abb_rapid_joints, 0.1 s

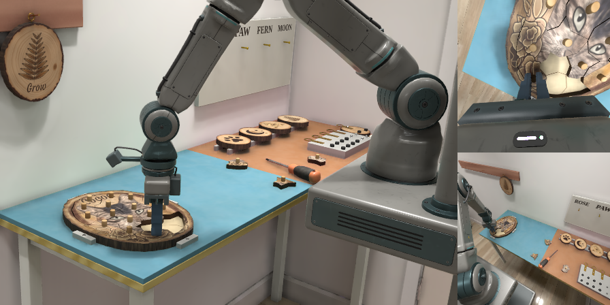R joints -41 48 3 103 -4 29 9, 432 349 811, 0 0 -100, 61 -79 0, 9. Torso joints 543. Base. Camera -277 1208 1331, 51 -80 -30, -83 -55 6
MoveAbsJ [-41.1,47.7,2.7,103.1,-4.1,29.4,8.6], vmax, fine, tool0;
g_MoveTo 8.9;
Set_torso [543.5];
Set_base [0.0,0.0,0.0];

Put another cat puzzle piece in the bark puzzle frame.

MoveAbsJ [-41.2,47.7,2.7,103.2,-4.1,29.3,8.7], vmax, fine, tool0;
g_MoveTo 27.9;
Set_base [-0.1,0.0,0.0];
